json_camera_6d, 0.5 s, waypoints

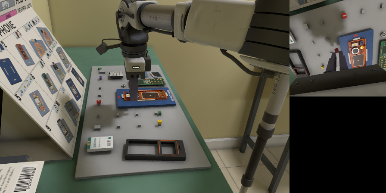R -32 -5 681, -3 88 47, -14 -47 87, 10. Camera 381, 3 -88 -47
{"arm": {"position": [-0.032, -0.005, 0.681], "rotation": [-0.990, 0.040, -0.133, -0.136, -0.473, 0.871], "gripper": 0.010}}

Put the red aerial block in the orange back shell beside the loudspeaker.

{"arm": {"position": [-0.011, -0.034, 0.763], "rotation": [-0.990, 0.042, -0.133, -0.137, -0.474, 0.870], "gripper": 0.009}}
